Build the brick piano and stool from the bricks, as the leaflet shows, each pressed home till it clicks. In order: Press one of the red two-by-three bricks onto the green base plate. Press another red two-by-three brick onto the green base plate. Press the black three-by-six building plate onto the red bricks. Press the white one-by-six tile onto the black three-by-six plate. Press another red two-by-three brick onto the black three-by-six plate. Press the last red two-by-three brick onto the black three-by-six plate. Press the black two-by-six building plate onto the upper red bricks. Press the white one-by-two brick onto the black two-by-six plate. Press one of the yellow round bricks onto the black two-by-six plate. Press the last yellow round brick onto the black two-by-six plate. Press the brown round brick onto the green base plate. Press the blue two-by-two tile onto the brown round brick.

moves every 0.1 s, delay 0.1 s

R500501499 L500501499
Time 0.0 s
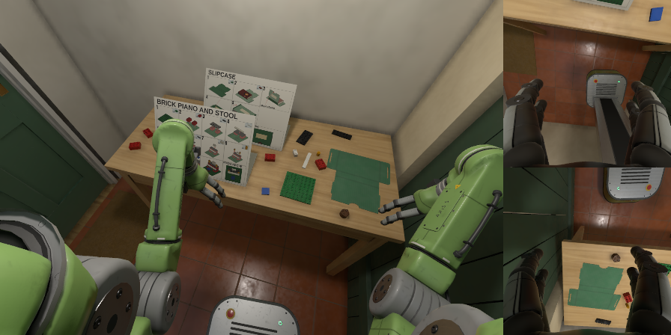C554 R614645311500600500401500516126t518426647i518574647m482574647r482426647e568611256 L458645330500600500599500484126t518574647i518426647m482426647r482574647e453611258 E509554

R500498499 L499498499
R499492499e500490500 L499492499e500490500
R499483500e500482500 L500483500e500482500
R499475500e500476500 L500475500e500477501
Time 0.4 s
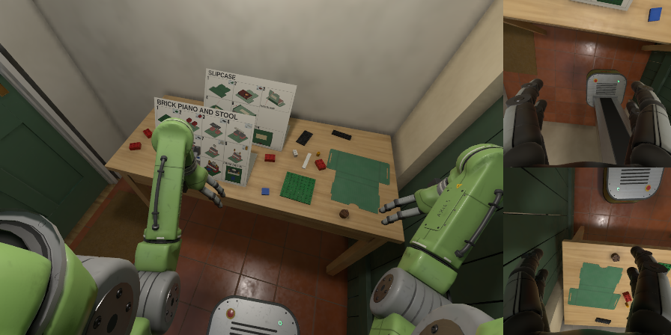C554 R614645311500600500401500516126t518426647i518574647m482574647r482426647e568611255 L458645330500600500599500484126t518574647i518426647m482426647r482574647e453611258 E509554

R500474499e500474500 L500474499e500477501
R500475499e500474500 L500476499e500477500
R500478499e500476500 L499478499e500477500
R500483500e500481500 L499482500e500479499
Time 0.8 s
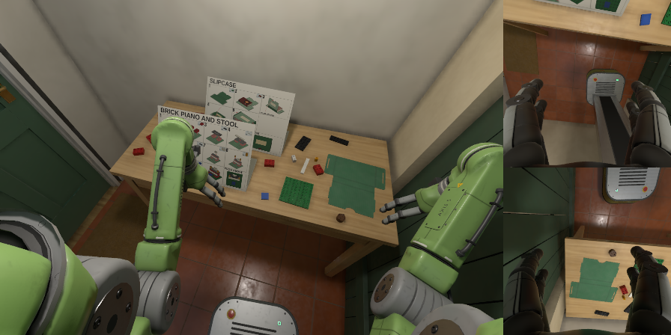C554 R614644311500600500401500516126t518426647i518574647m482574647r482426647e568610256 L458644330500600500599500484126t518574647i518426647m482426647r482574647e453611259 E509554

R500491499e500489500 L500490500e500486499
L500498499
hold
hold
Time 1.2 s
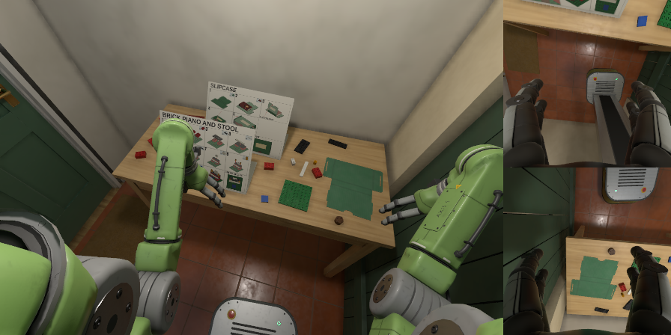C554 R614645311500600500401500516126t518426647i518574647m482574647r482426647e568610256 L458645330500600500599500484126t518574647i518426647m482426647r482574647e453610259 E509554

R499500500
hold
E491501
E475504
E461506
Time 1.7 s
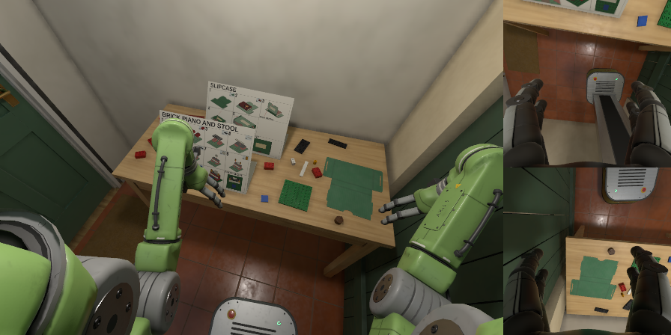C554 R613645311500600500401500516126t518426647i518574647m482574647r482426647e568610256 L458645330500600500599500484126t518574647i518426647m482426647r482574647e453610258 E509554

E463506
hold
hold
hold
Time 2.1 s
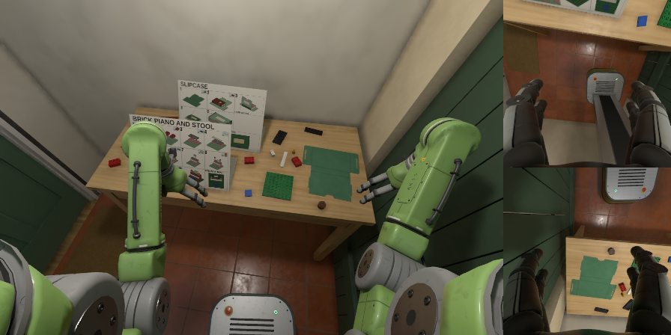C555 R601644327500600500400500502126t518426647i518574647m482574647r482426647e563610266 L444644323500600500600500498126t518574647i518426647m482426647r482574647e450610252 E501555

hold
hold
hold
R498502499500499500500 L500501501501500500500
R487508500500494500500t500506500i500494500m500494500r500506500 L499500508507500501500
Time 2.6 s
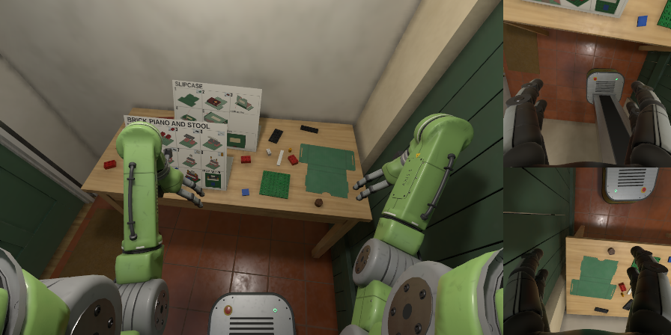C555 R599644328500600500400500500126t518426647i518574647m482574647r482426647e563610267 L443644323500600500600500500126t518574647i518426647m482426647r482574647e449610251 E500555

R474515500500488500500t500512500i500489500m500489500r500511500e488507490 L498498516512500501500e500511500
R465521499500483500500i500489500m500489500r500511500 L497497522513500501500
R461523498500481500500t500509499i500489499m500489499r500511499e483508483 L497496526510500501500
R460524496500481500500t500506500i500489500m500489500r500511500 L497497530501500500500
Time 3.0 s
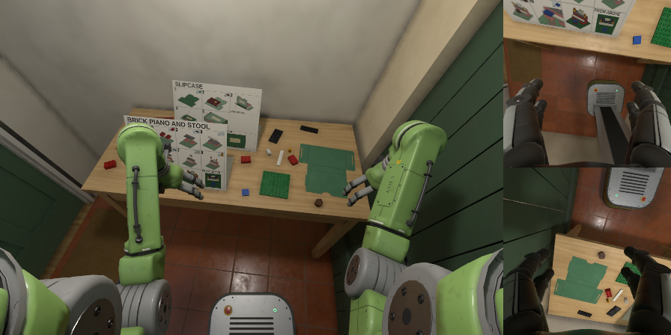C555 R589651328500600500402500482109t518438647i518562647m482562647r482437647e559613263 L442644331499599514600502500126t518574647i518426647m482426647r482574647e449614252 E500555

R460524495501481500500t500505500i500489500m500489500r500511500 L497496534491500499500
R461526493500480501500t500506500i500488500m500488500r500512500 L497495535488500499500
R461526491500480501500t500507500i500489500m500489500r500511500 L497494534490500499500
R462526489500481501500t500508500i500489500m500489500r500511500 L497495530495500499500
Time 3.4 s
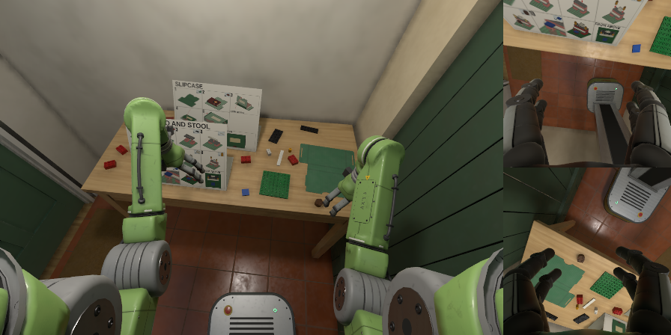C555 R572661326501600500411500455088t518445647i518549647m482549647r482451647e553618255 L441642344499600503600501500126t518574647i518426647m482426647r482574647e448607268 E500555

R463525486500481501500t500508500i500488500m500488500r500512500 L497495525
R465525484500481501500t500508500i500488500m500488500r500512500 L499497514
R467525482500481501500t500509500i500489500m500489500r500511500 L500499504
R470523483500483500500t500509500i500495500m500495500r500505500
